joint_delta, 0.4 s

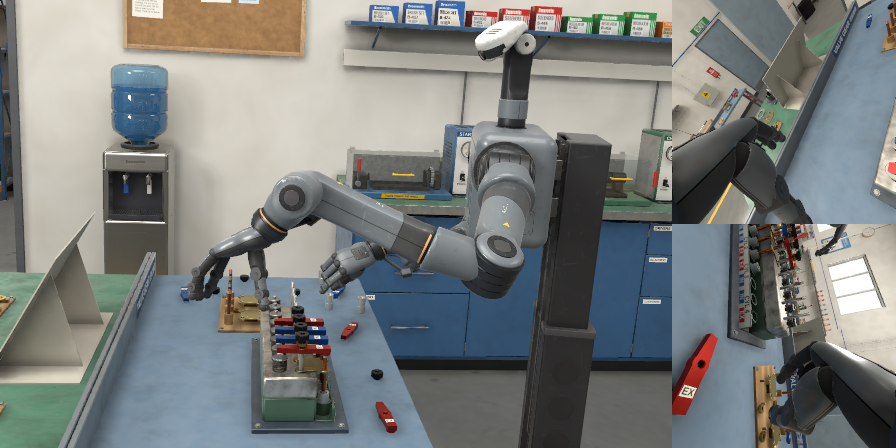R joints -3 40 -54 126 -31 -49 15, 448 -68 108, 62 -24 -75, 55 81 20, 17, tips 17 23 123, 26 70 125, 6 44 75, -13 40 67. L joints 2 66 16 101 67 -72 -14, 541 540 268, 5 16 -99, -96 27 -1, 96, tips 17 13 122, 29 -106 123, 6 -107 125, -18 -107 121. Torso joints 768. Base. Camera 222 1826 719, 11 -97 -23, -99 -13 5

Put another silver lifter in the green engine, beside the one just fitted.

R420519602500453475570500t500500500i500500500m500500500r500500500 L501501499499500500500500 B500500500
